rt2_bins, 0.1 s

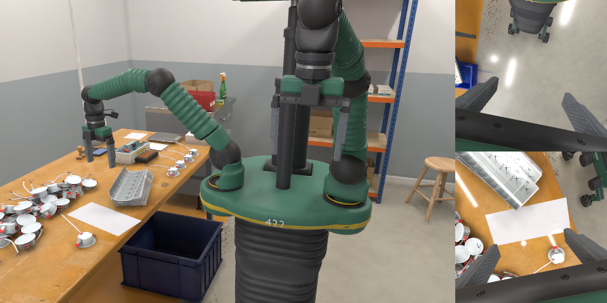R 34 -704 247, 0 1 -100, 24 97 0, 110. L 444 74 522, 0 0 -100, 0 100 0, 110. Base. Camera 1111 93 762, -90 -24 -35, -26 96 1

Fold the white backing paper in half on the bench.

0 130 126 109 127 128 126 0 128 128 128 128 128 128 0 128 128 128
